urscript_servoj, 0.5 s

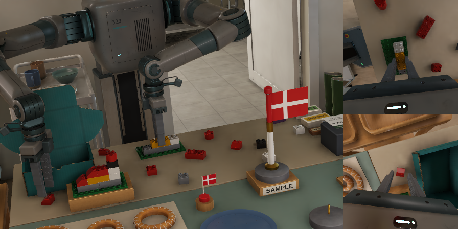R joints 101 51 -123 73 -76 69 -41, 674 -491 48, 0 -1 -100, -85 52 0, 50. L joints 91 7 -103 97 -91 77 -6, 536 -73 46, 1 0 -100, 99 -12 1, 30. Torso joints 668. Base. Camera 2251 -619 832, -88 31 -36, 37 92 -10
servoj([1.7687, 0.8885, -2.1525, 1.2824, -1.3226, 1.2040, -0.7070]) # right
rq_move(155) # right
servoj([1.5861, 0.1142, -1.7992, 1.6895, -1.5934, 1.3438, -0.1127]) # left
rq_move(194) # left
set_torso([0.668])
set_base([0.000, 0.000, 0.0000])

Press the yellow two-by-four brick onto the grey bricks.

servoj([1.7509, 0.8864, -2.1530, 1.2766, -1.3246, 1.1880, -0.7008]) # right
servoj([1.5859, 0.1144, -1.7995, 1.6909, -1.5936, 1.3443, -0.1113]) # left
rq_move(155) # left
set_base([0.000, 0.000, 0.0001])
